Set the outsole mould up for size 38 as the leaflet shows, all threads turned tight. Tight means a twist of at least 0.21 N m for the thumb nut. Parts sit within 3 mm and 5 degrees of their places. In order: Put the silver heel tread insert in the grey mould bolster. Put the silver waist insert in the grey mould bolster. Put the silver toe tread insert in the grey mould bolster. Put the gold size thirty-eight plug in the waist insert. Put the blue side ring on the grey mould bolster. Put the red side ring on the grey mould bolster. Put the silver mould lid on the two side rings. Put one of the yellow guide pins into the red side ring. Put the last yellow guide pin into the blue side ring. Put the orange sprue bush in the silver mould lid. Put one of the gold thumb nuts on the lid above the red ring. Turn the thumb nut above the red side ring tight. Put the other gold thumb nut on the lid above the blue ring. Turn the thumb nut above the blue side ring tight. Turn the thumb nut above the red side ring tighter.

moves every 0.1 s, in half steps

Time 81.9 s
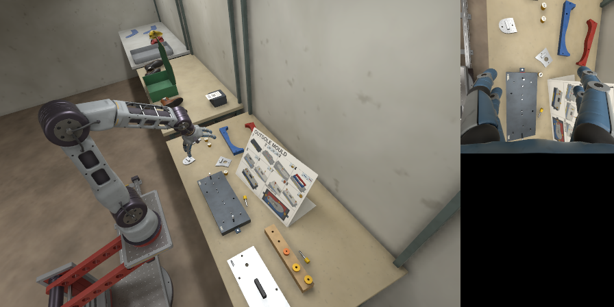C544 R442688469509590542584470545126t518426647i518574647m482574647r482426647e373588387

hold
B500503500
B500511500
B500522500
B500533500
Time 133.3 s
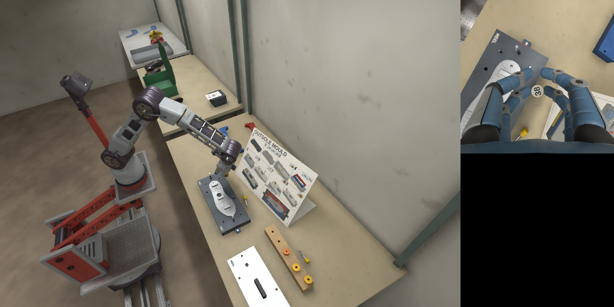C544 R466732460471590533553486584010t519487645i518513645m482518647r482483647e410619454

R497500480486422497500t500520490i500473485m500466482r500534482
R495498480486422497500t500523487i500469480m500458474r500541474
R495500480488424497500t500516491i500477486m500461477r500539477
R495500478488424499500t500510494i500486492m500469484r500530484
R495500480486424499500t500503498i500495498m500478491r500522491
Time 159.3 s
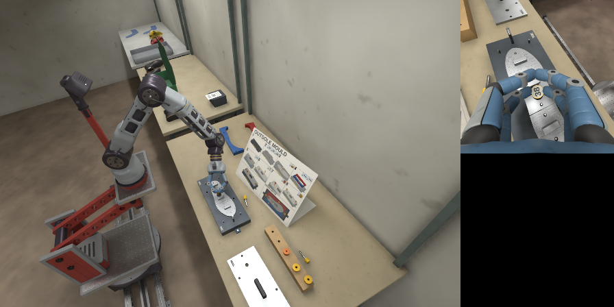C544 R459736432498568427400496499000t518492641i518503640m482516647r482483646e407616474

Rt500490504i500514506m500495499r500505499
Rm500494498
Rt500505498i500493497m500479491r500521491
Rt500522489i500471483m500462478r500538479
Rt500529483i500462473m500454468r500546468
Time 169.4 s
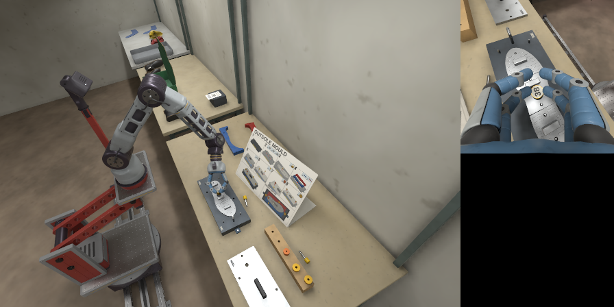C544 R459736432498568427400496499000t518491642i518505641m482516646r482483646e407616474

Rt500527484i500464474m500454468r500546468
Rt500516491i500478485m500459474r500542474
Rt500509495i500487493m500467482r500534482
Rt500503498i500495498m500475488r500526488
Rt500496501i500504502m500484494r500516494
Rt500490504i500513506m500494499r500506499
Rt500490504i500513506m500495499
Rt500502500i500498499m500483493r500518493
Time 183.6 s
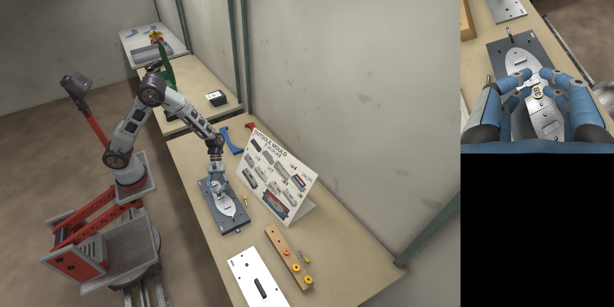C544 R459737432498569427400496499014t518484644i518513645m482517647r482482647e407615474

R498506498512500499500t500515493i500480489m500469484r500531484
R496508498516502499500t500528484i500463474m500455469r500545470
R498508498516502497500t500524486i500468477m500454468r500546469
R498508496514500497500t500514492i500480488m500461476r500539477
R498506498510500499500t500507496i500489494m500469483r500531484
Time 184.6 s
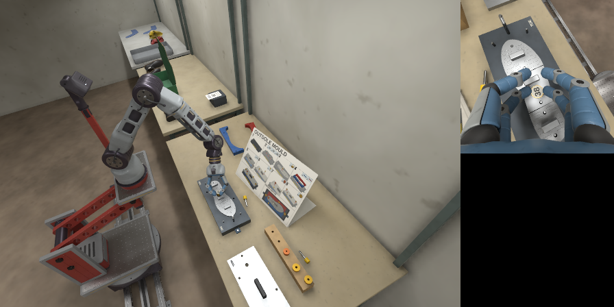C544 R459739431499578438400498499015t518483645i518515645m482517647r482482647e405613470

Rt500523488i500469481m500461477r500539477
Rt500528483i500462473m500454468r500546468
Rt500517489i500476483m500457472r500543472
Rt500511494i500485491m500465480r500535480
Rt500504498i500494497m500473487r500527487
Rt500497501i500503502m500482493r500518493
Rt500491503i500512505m500492497r500508497
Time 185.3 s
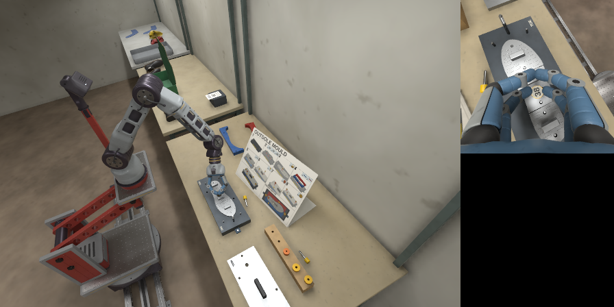C544 R459739431499578438400498499000t518491641i518504640m482516647r482483646e405613470

Rt500490504i500514506m500495499r500505499
Rt500499501i500503501m500486495r500514495
Rt500516493i500479489m500469484r500531484
Rt500528483i500462474m500455469r500545470
Rt500524486m500455468r500546469
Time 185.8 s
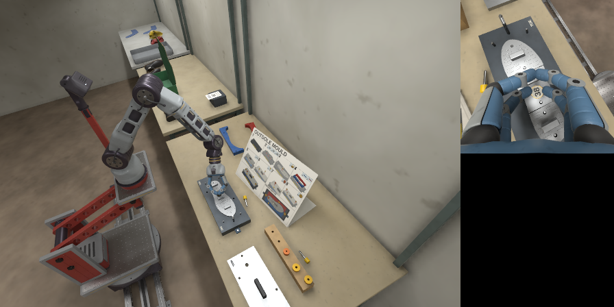C544 R459739431499578438400498499000t518493641i518503639m482516646r482483646e405613470

Rt500515491i500479486m500460474r500541475
Rt500509495i500487493m500468482r500533482
Rt500502499i500496499m500476489r500525489
Rt500495502i500505503m500491498r500513495
Rt500489504i500514506m500501502r500503499
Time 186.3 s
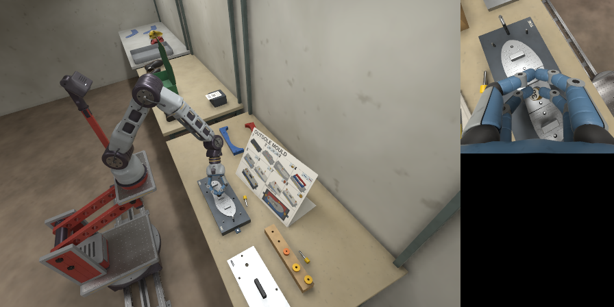C544 R459739431499578437400498499000t518491642i518504640m482509644r482485646e405613469

Rt500491503
Rt500501500i500501500m500493497r500511495
Rt500518492i500477488m500474486r500529485
Rt500529484i500462474m500461472r500542471
Rt500523486i500468477m500461472r500543469
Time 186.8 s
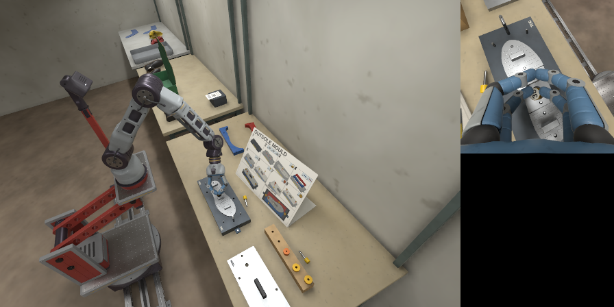C544 R459739431499578437400498499000t518493641i518503640m482510644r482485646e405613470

Rt500516490i500478485m500466477r500539473
R502504504502500498500t500509494i500486492m500478487r500527484
Rt500503498i500494498m500490496r500514493
Rt500497501i500503502m500499500r500505498
R498508502t500487505i500515507m500513506r500491504
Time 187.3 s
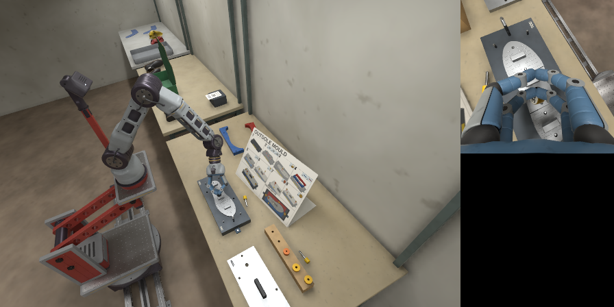C544 R459738431500578438400499500000t518491641i518504640m482503641r482493643e404612469

Rt500489505i500512507
Rt500493504i500508505r500491504
Rt500499501i500501501m500505501
Rt500502500i500497500
Rt500503500i500496500
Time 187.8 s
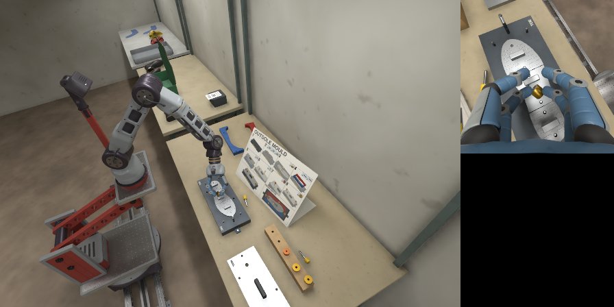C544 R459739431500578438400499499017t518481646i518514647m482516646r482484647e404613470

Rt500503500i500496500m500501500
Rt500503500i500495500m500501500
Rt500504500i500495500r500501500
Rt500504500i500495500m500501500
Rt500504500i500496499
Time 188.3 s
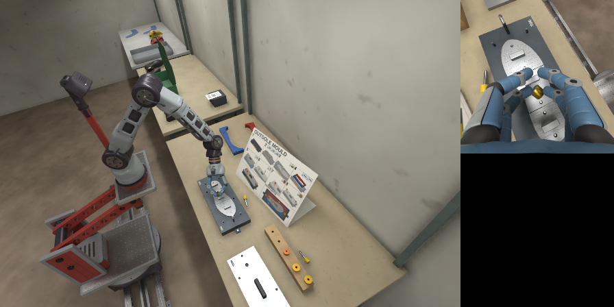C544 R459739431499578438400499499005t518487646i518508647m482517646r482484647e404613469

Rt500504500
Rt500505500i500498499
Rt500505500i500498500
Rt500505500
Rt500501499i500499499m500499500r500503499
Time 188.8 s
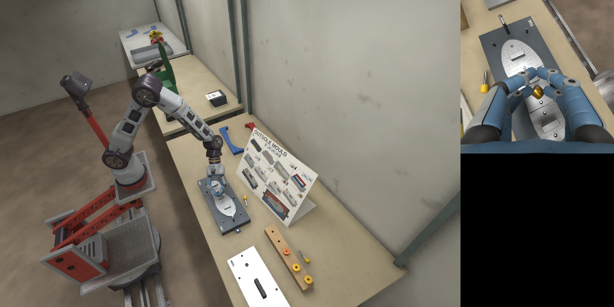C544 R459739431499578438400499499000t518493647i518506647m482518646r482484647e404613469

Rt500497499i500502499m500501500r500500499
Rt500489500i500511500m500504500r500495500
Rt500483500i500518500m500508500r500490500
Rt500485500i500517500r500490500
Rm500505500
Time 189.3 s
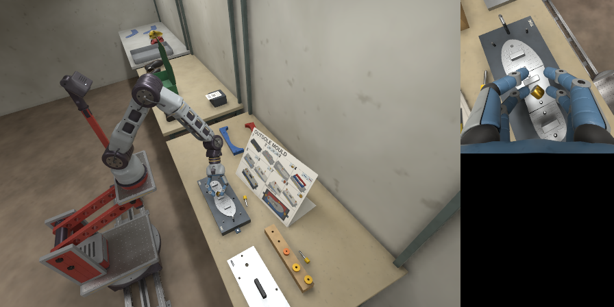C544 R459739431499578438400499499028t518477647i518521647m482524646r482477647e404613469

hold
hold
hold
R500498500
R500494500
R500486500
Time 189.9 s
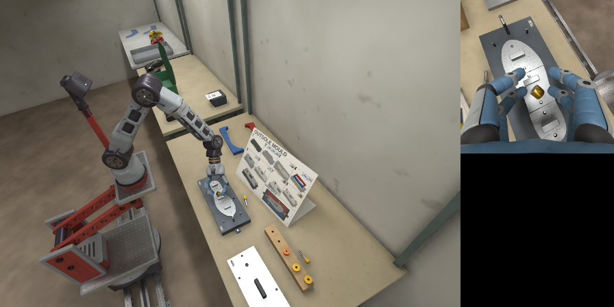C544 R459739431499578438400499499036t518474646i518526646m482526646r482474646e404613469

R500478500
R500474500
R500474500
R500480500
R500488500
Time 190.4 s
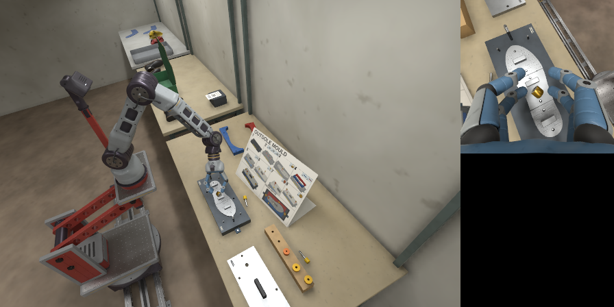C544 R458733431500578438400499499036t518474646i518526646m482526646r482474646e400609469

R500496500
hold
hold
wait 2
R502500500500506496500t500501500i500499500m500499500r500501500
R502500500503514490500t500504499i500494499m500494499r500507499
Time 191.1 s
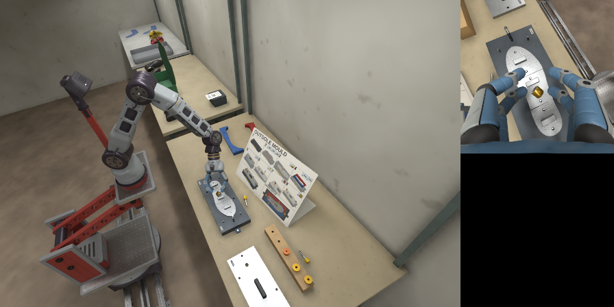C544 R458732431499578438400499500036t518474646i518526646m482526646r482474646e400609469

R502500498505536478500t500501500i500499500m500499500r500501500
R502498498506556464500
R502500498507572456500
R502498500507580452500
R504500498507586450500
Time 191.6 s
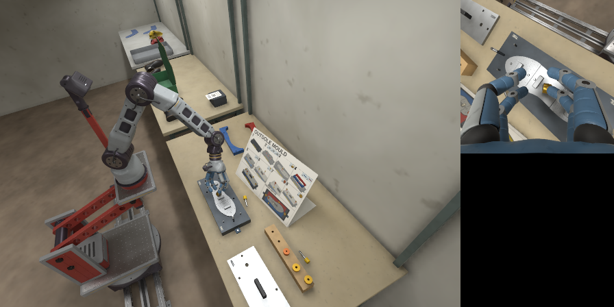C544 R459732431495583444418528549033t518475646i518524646m482525646r482475646e400609467

R504500498507588450500
R504500498507588452500
R502498500505588454500
R502498498503588456500
R502500498503590458500
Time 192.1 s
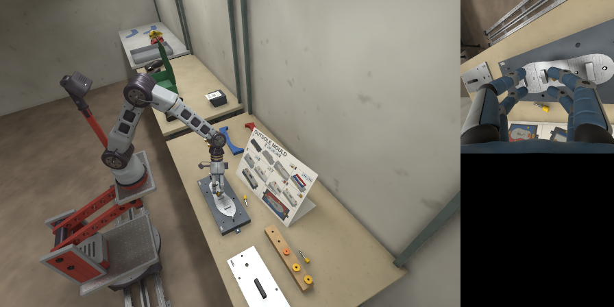C544 R460732431491588454493546589033t518475646i518524646m482525646r482475646e400609464

R504500498505590460500
R502500498505592460500
R502498498502592462500
R502498498502594464500
R504500498502594466500
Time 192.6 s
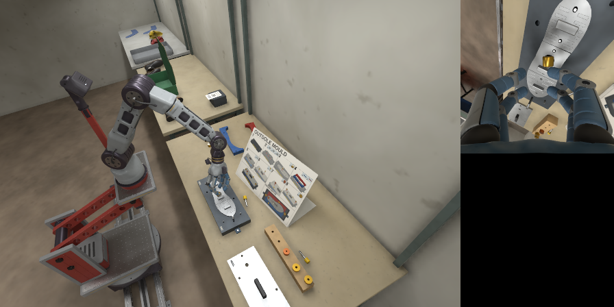C544 R460732431489593465574531560033t518475646i518524646m482525646r482475646e399609461

R502500498502594466500
R502500498502594468500
R502498498502596470500
R502500498502596472500
R502500498502596474500
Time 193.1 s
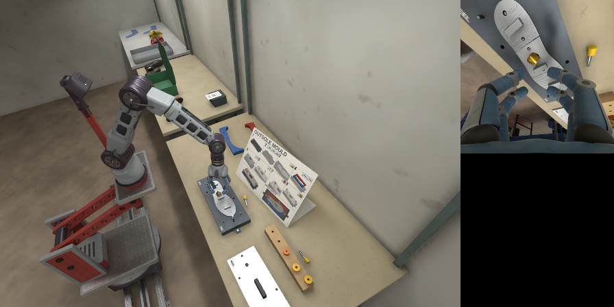C544 R461732431490597476598505480033t518475646i518524646m482525646r482475646e398609458

R502500498504598474500
R502500498504598476500
R502498498503598478500
R502500500503598478500
R502500500505598480500
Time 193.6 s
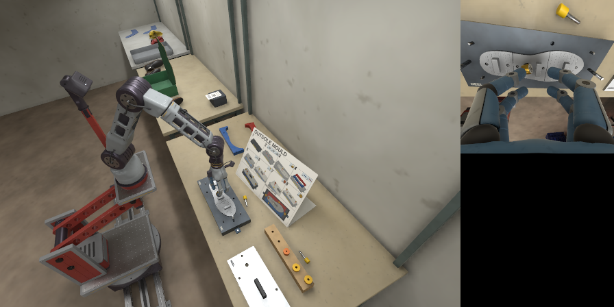C544 R462732431494599486546491412033t518475646i518524646m482525646r482475646e396608455

R502500498507600482500
R502500498507600484500
R500500500507598484500
R500502500507592486500
R500508498507580490500
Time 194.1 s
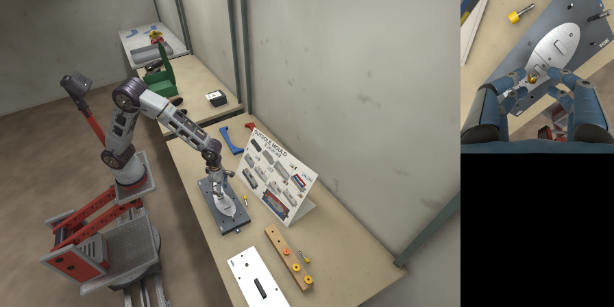C544 R462732431500600495461496408033t518475646i518524646m482525646r482475646e394607453

R500524500504556494500
R500538500502532496500
R500530500502512498500
hold
hold
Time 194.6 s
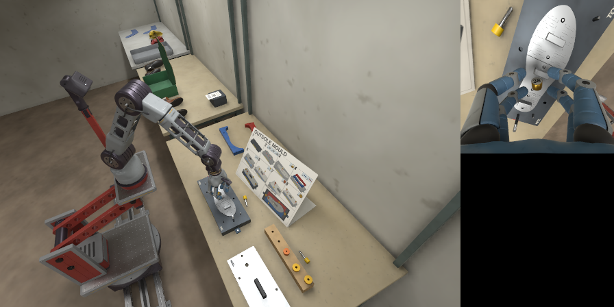C544 R462738431502600498437499423033t518475646i518524646m482525646r482475646e397609451

hold
hold
R500506502502500500500
R500514502504500500500
R500526502
R500532500
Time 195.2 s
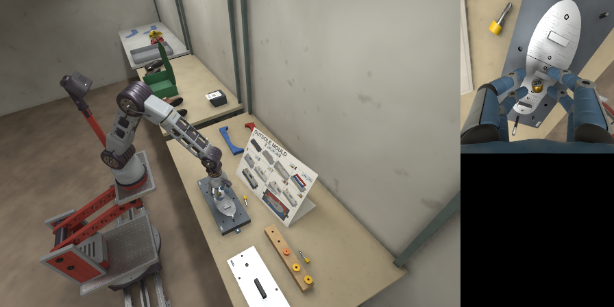C544 R463742432502600500437501423033t518475646i518524646m482525646r482475646e398610450

R500530500
R498520500
hold
R500502500
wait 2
Rm500490501r500510501
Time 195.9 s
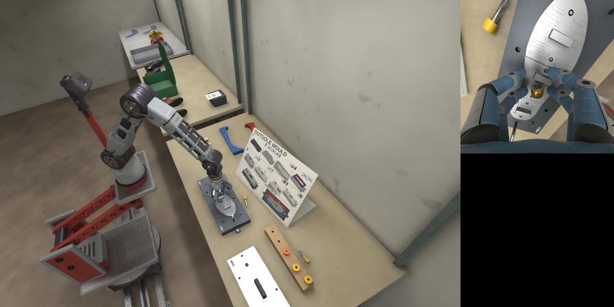C544 R462745431502600500437501422033t518475646i518524646m482525646r482475646e401612450

hold
Rm500492501r500508501
Rm500501501r500499501
Rm500505501r500496501
Rm500506502r500494502
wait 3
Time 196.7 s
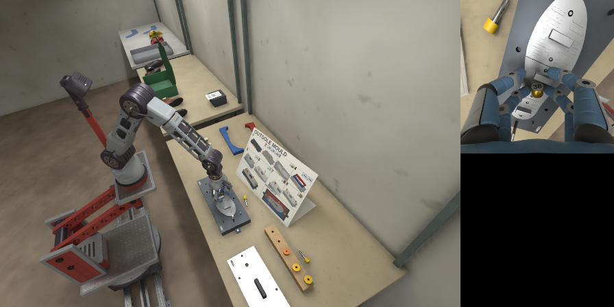C544 R462745431502600500437501422033t518475646i518524646m482520648r482480648e401612450

R500502500500500498500
R500498500
R500490500
R500484500m500500501r500499501
R500482500m500498500
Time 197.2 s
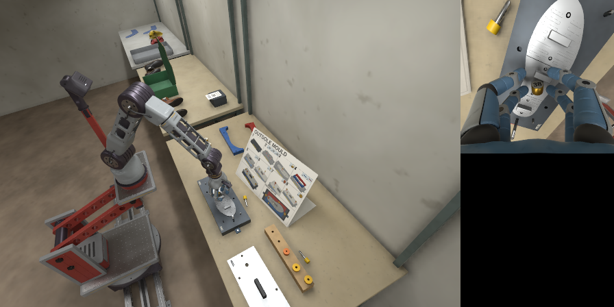C544 R462743431502600500437501422033t518475646i518524646m482523650r482476650e399611450

R500488500r500501500
hold
hold
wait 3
R502502500500502502500
R502504500500504502500
